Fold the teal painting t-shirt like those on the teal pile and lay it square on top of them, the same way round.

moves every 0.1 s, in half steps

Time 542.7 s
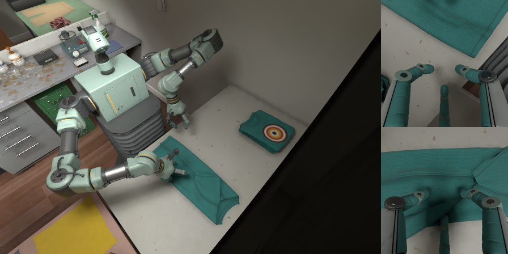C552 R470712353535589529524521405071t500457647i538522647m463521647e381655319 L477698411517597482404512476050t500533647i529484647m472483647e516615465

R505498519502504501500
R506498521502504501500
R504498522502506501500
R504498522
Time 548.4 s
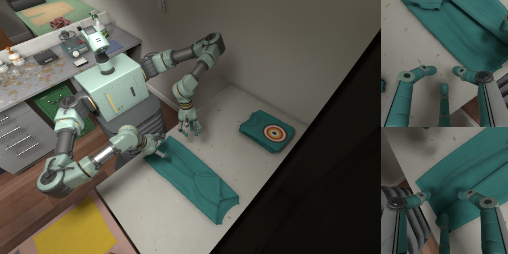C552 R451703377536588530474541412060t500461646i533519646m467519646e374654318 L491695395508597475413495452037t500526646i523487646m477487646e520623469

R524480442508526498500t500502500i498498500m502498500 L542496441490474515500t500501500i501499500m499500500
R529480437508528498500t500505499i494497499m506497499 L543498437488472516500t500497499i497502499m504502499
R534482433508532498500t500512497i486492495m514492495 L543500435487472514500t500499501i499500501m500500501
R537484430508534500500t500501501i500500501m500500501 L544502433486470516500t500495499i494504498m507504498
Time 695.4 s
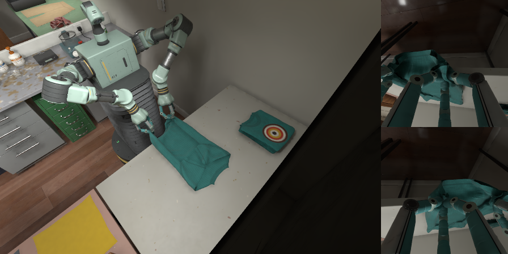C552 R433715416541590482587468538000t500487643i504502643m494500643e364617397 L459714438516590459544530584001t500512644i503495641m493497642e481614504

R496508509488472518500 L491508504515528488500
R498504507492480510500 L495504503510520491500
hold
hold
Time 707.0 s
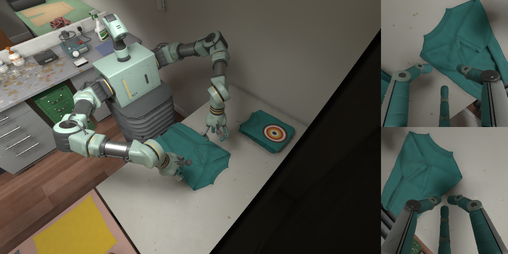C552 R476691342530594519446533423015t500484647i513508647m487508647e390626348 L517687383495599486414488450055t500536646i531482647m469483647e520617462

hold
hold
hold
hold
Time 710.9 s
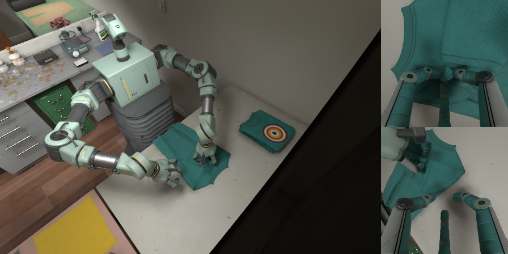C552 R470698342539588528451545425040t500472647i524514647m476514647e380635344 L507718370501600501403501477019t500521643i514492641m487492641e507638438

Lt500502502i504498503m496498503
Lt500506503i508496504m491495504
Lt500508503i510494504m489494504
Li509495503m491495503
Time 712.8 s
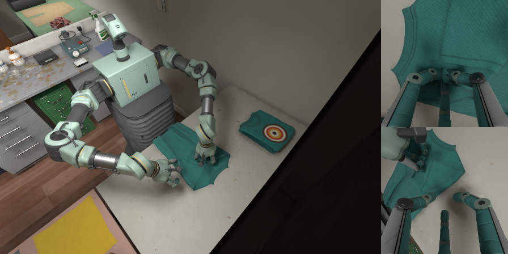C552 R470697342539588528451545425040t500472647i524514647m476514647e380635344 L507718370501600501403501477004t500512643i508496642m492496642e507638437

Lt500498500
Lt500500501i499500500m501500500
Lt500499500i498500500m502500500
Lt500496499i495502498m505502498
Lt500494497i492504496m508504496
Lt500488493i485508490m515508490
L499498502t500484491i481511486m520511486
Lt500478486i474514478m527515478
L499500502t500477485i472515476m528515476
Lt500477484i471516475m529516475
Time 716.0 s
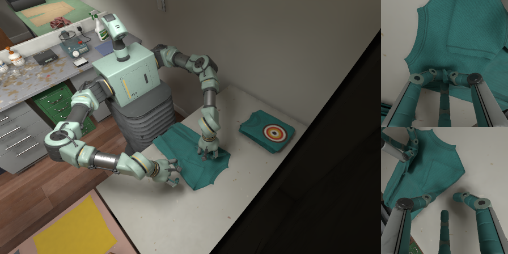C552 R470697342539588528451545425040t500472647i524514647m476514647e380635344 L510709372501600501403501477002t500510644i507496643m493496643e508632440

hold
L501498504
L502498506
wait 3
R509498512 L504490507497498503500
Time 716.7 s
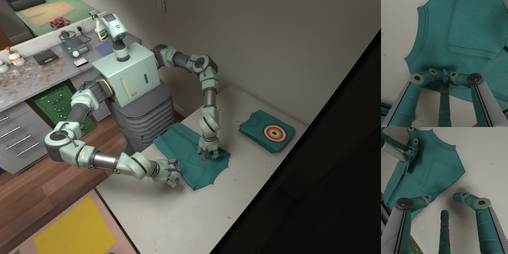C552 R470697342539588528451545425040t500472647i524514647m476514647e380635344 L510709372501600501403501477002t500510644i507496643m493496643e508632440

R518502522502500501500 L509486510494496508500
R529506532503500503500 L514480515492494510500
R535508538503500505500 L517478516491492513500
R537510540 L517476518490490515500
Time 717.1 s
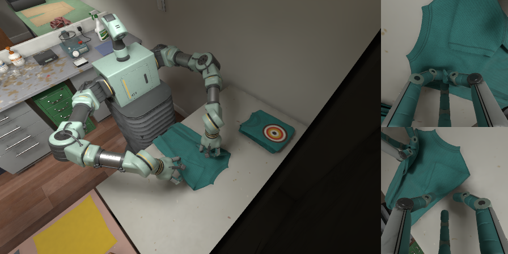C552 R474699346537588529450545426040t500472647i524514647m476514647e384635344 L512707373496600497404495474002t500510644i507496643m493496643e512631444

R540512541501502504500 L518476520488490516500
R540518543503502505500 L523476523488488518500
R541520545503502505500 L523478525488488518500
R540526543504500507500 L527480526486488518500
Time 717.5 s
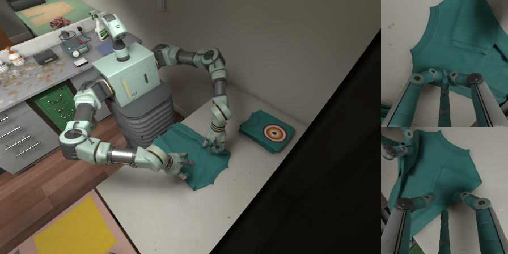C552 R481702353535589530448545427040t500472647i524514647m476514647e391637346 L516703376486599490407484468002t500510644i507496643m493496643e519631452

R537526540503500505500 L526484528486488518500
R535530538503500505500 L527484530486488518500
R532532535503502505500 L527488530487488520500
R529532530503502505500 L526490528486488518500
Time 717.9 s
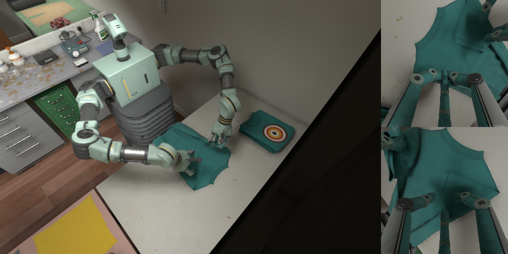C552 R487707359532589532447545428040t500472647i524514647m476514647e399639348 L520701380477595481411471464001t500510644i507496643m493496643e526633462

R524534527503502505500 L526494526488490518500
R521532524503500505500 L525496524490490515500
R516530521 L523498523490492515500
R513528517501500504500 L518498520491492513500
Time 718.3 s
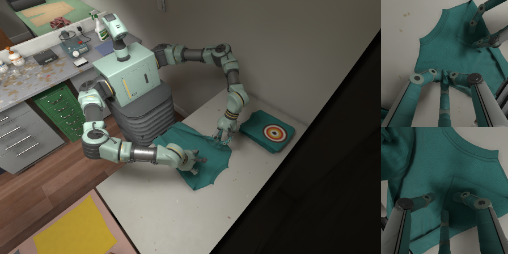C552 R491713363529590534445545429040t500472647i524514647m476514647e406643349 L524700384469591472417460461001t500510644i507496643m493496643e531636470

R509522512 L515500519492494510500
R507514513501500502500 L507498513495496505500
R505506511501498502500
R504500514500496500500
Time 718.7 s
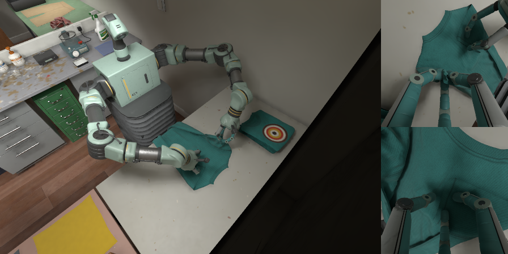C552 R493717365527590534444544429040t500472647i524514647m476514647e408645350 L526701386466589468420455460001t500510644i507496643m493496643e533638474

R504498514500494500500m499500500
R505498517500494500500
R507498519500492500500
R508498523500492500500e520498511
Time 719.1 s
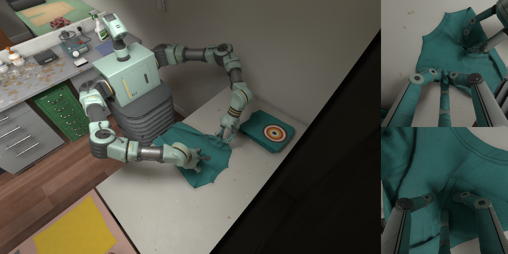C552 R494717367526590535447544428040t500472647i524514647m476514647e410645351 L526701386466589468420455460001t500510644i507496643m493496643e533638474

R510498522499492498500i501500500
R510496522500492500500
R508498523500492500500
R508498523500490500500
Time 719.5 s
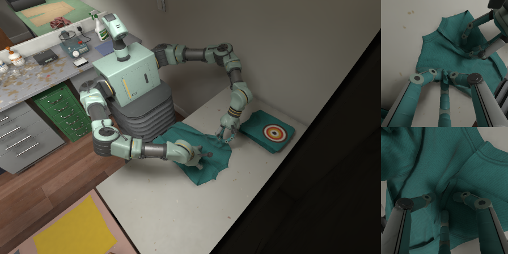C552 R496716371524590537451544425040t500472647i524514647m476514647e413644353 L526701386466589468420455460001t500510644i507496643m493496643e533638474

R508498523500490500500
R508498523500490500500m499499500
R509498525500492500500
R508498523500492500500
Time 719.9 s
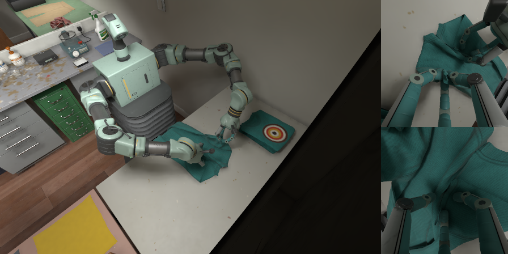C552 R498717375522590538455544422040t500472647i524514647m476514647e416644354 L526701386466589468420455460001t500510644i507496643m493496643e533638474

R508496521499494498500
R507498519499494498500
R507498517499494498500
R506498515500494500500m500501499
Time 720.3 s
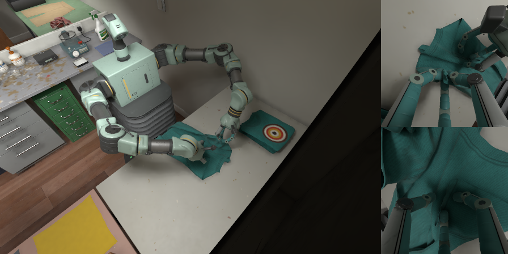C552 R499717378521590538458544421040t500472647i524514647m475513647e418645355 L526701386466589468420455460001t500510644i507496643m493496643e533638474

R503498512
R502498508500496500500m500501500
hold
hold
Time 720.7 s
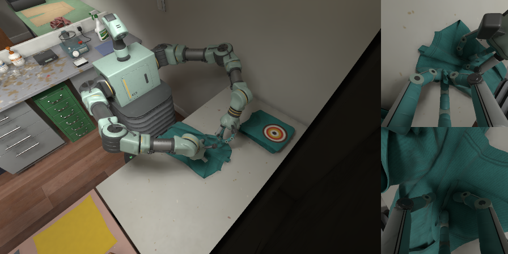C552 R500717379520590539460544419041t500472647i524514647m475514646e420645356 L526701386466589468420455460001t500510644i507496643m493496643e533638474

hold
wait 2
L496498499
hold
hold
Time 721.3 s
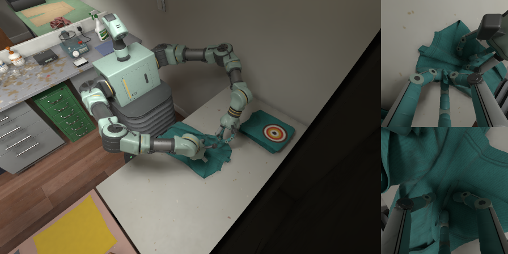C552 R500717379520590539460544419041t500472647i524514647m475514646e420645356 L526701386466589468420455460001t500510644i507496643m493496643e533638474

hold
Rm501499501 L496496501
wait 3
L498498501
hold
hold
R496498499500502500500
R493498496500504500500i500499500m500500499
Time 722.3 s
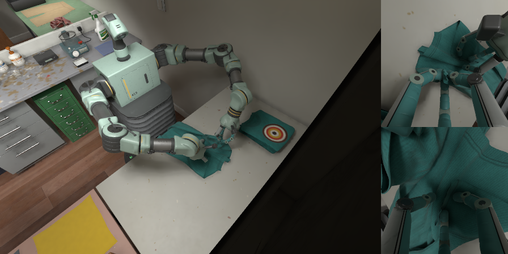C552 R500717379520590539460544419040t500472647i524514647m476514647e420645356 L526701386466589468420455460001t500510644i507496643m493496643e533638474

R491498490500506500500
R490498486500506500500m499501499
R489498482500508500500i499501500
R486496479500510500500m499501500
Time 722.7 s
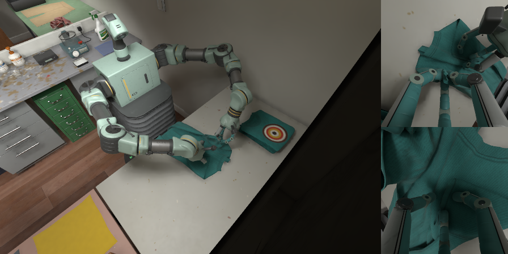C552 R499717377521590538457544421040t500472647i524513646m476513646e418645355 L526701386466589468420455460001t500510644i507496643m493496643e533638474

R484496477500510500500
R484496477500510500500
R486498477500510500500i500501500
R486498477500510500500
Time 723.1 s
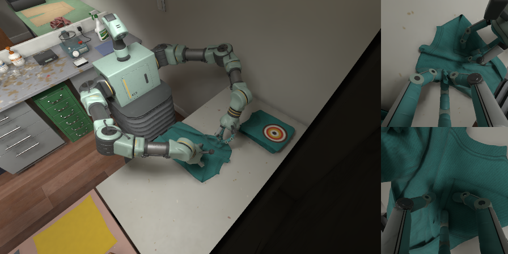C552 R497716373523590537452544424040t500472647i524514646m476514646e414645353 L526701386466589468420455460001t500510644i507496643m493496643e533638474

R486498477500510500500
R484498477500510500500i501500500
R484498477499510498500
R486498479499510498500
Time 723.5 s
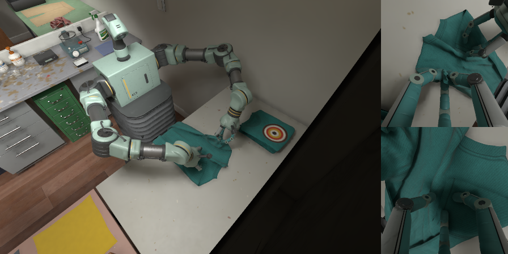C552 R495717369525590536448544427040t500472647i524514646m476514646e411644352 L526701386466589468420455460001t500510644i507496643m493496643e533638474

R487498481500510500500
R489498482500508500500
R490498484500508500500
R490498486500506500500
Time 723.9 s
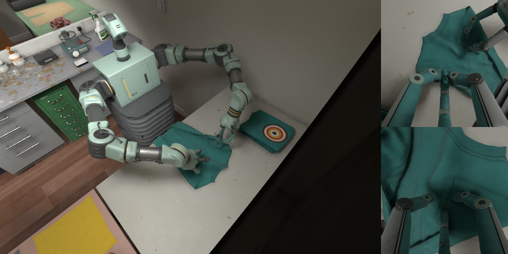C552 R493717365528590534444544430040t500472647i524513646m476514646e408644350 L526701386466589468420455460001t500510644i507496643m493496643e533638474

hold
R495498497500502500500m500500501
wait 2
Rm500501500
Ri500501500m500501500
R498494501496498501500
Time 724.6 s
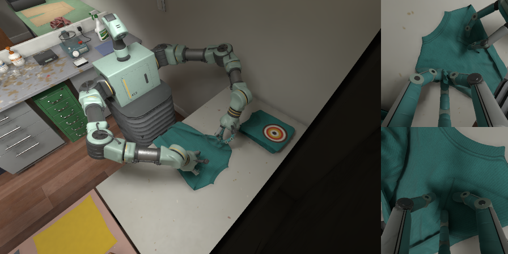C552 R492717364528590534443544431040t500472647i524513646m476513647e408644350 L526701386466589468420455460001t500510644i507496643m493496643e533638474

R500492500493496504500i500502501
R502488499487494507500
R504488501486494510500t500498499i502501500m498501500
R506488500482492511500
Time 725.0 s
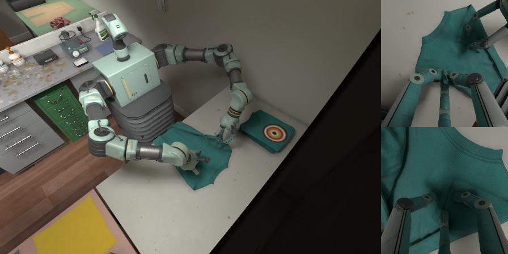C552 R493716363524592529443538427041t500472647i524515647m476514647e410642352 L526701386466589468420455460001t500510644i507496643m493496643e533638474

R506488500481492513500
R506492500479490514500t500498500i502501500m498501500
R506492500477490514500t500497500i503501500m497502500
R506498500477490514500i503501500
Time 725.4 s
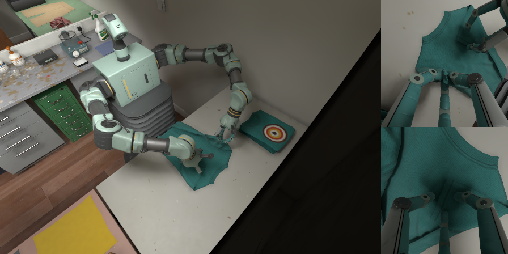C552 R494715363515597519445525420046t500469646i527516647m473515647e417637356 L526701386466589468420455460001t500510644i507496643m493496643e533638474

R506498500477490516500t500497500i503501500
R506504498477490516500t500497500i503502500m498502500
R506506498479490514500m498501500
R506508498478490512500i501501500
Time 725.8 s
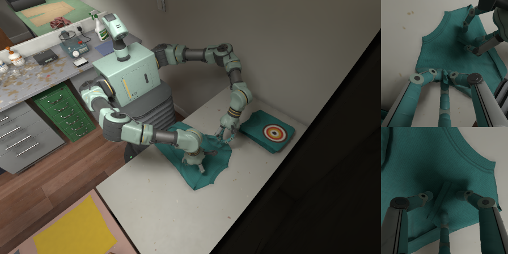C552 R495716362506600507449509415053t500465646i530517647m471517647e424634362 L526701386466589468420455460001t500510644i507496643m493496643e533638474

R504508499480490511500
R504508501484492510500
R502508501486494510500t500502500i498499500m501499500
R502506501491496506500t500503500i496497499m505497499
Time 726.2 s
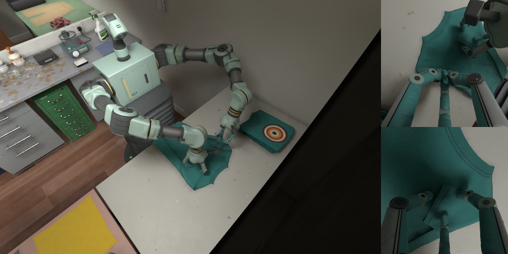C552 R496717362499600497453497412054t500465646i530517647m470517647e430634367 L526701386466589468420455460001t500510644i507496643m493496643e533638474

R501504504t500501500i499499500m502499500
R499500504t500503500i495497499m505497499
R500498506498500501500t500514496i483490494m517491494
R500498506t500524491i471483485m529484485
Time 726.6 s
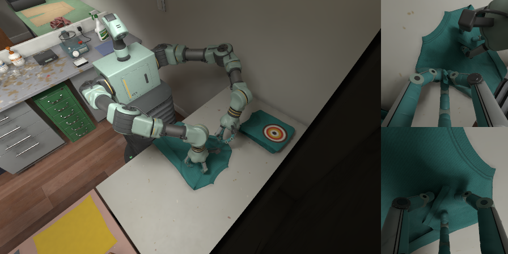C552 R497718362497600495454494412040t500471646i524513645m476513645e432634368 L526701386466589468420455460001t500510644i507496643m493496643e533638474

R500498506t500527487i468482480m532482480
R500498506498500501500t500517492i480489488m520488488
R500496506t500506499i492497498m507497498
R500496506498500501500t500503501i496499501m503499501
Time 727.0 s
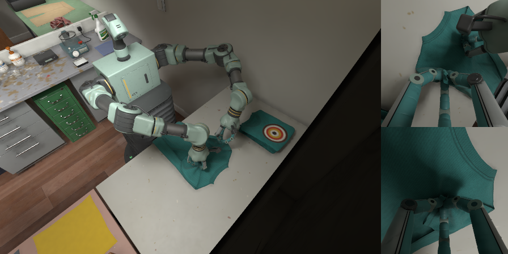C552 R497718363497600494454493412001t500488640i507502638m494502638e433634369 L526701386466589468420455460001t500510644i507496643m493496643e533638474

R500496506498500501500t500496503i504504505m495504505
R500498506t500491504i512508507m487508508
R500498506498500501500t500494504i510507507m490507507
R500498506498500501500t500495502i509505504m491505504
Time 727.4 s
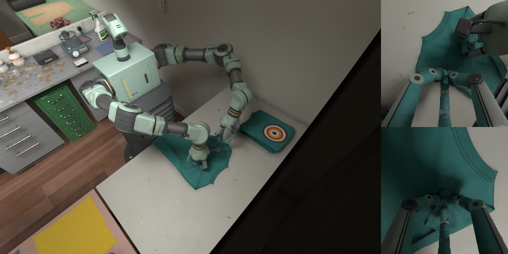C552 R498718364496600493454492412019t500481645i515508645m485508645e433634370 L526701386466589468420455460001t500510644i507496643m493496643e533638474

R500498506
R497498505498500501500t500498501
R497498503t500498501
hold
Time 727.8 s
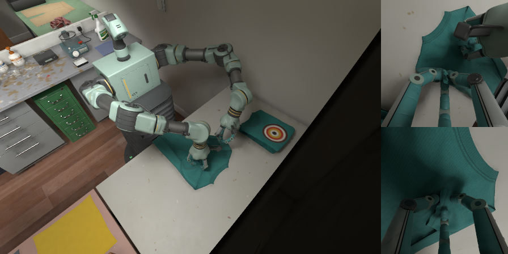C552 R498718365496600492454491412026t500479646i518510646m482510646e434633371 L526701386466589468420455460001t500510644i507496643m493496643e533638474

hold
hold
hold
R496498499
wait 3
R496498501502500499500t500502500i499500500m501500500
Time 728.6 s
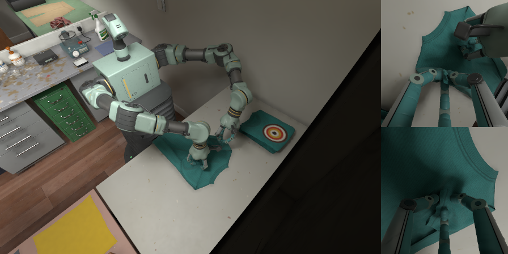C552 R498718365496600491454491412026t500479646i518510646m482510646e434633371 L526701386466589468420455460001t500510644i507496643m493496643e533638474

R497498503504500499500t500506498i492495497m508496497
R497498505t500516493i479488489m520489489
R499498504t500525486i469482478m530483478
R500498506t500524485i472484476m528484477
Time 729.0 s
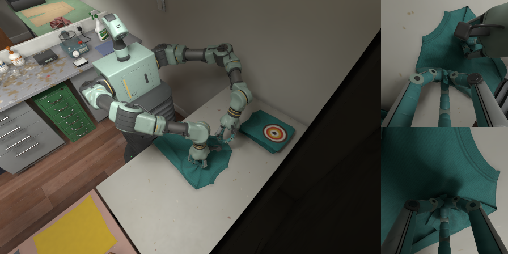C552 R498718365496600493454492412001t500490642i506504641m494504640e434634370 L526701386466589468420455460001t500510644i507496643m493496643e533638474

R500498506498500501500i476486480m524487481
R500498506t500520487i476486479m524486480
R500498506496500501500i475486479
Rt500521487m524486479
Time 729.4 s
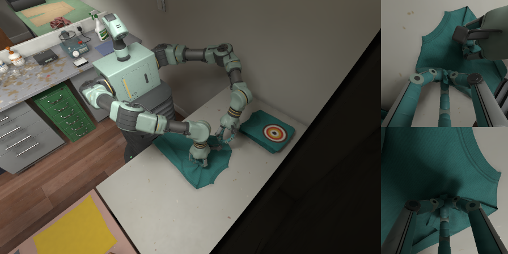C552 R499718366496600492454491412000t500490642i507504641m494503641e434634371 L526701386466589468420455460001t500510644i507496643m493496643e533638474

R499498504500500500500i475485478
R499498504501500498500m525486479
R499498504503500497500t500521486i474485477m525485478
R499498504505500497500
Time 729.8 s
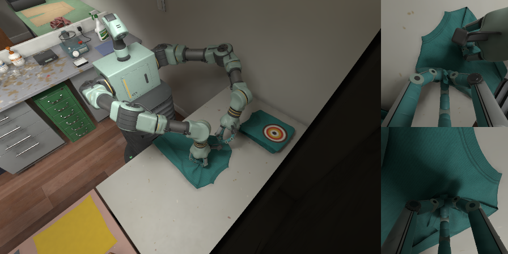C552 R499718367497600493454492412000t500490643i506504642m494504641e435634371 L526701386466589468420455460001t500510644i507496643m493496643e533638474

R497498505505500497500t500522486
R499500504507500496500
R497500505507500496500
R499498502m526485477
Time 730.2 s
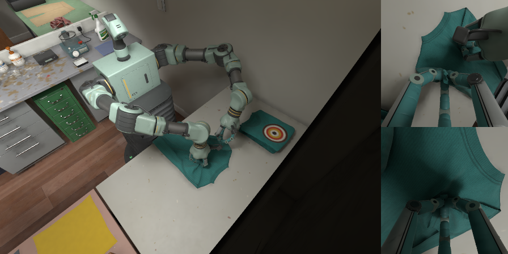C552 R499719367499600497454496411000t500491643i506504642m494504641e434635370 L526701386466589468420455460001t500510644i507496643m493496643e533638474

Rt500522485i473484476
hold
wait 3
R496494501
R496488501
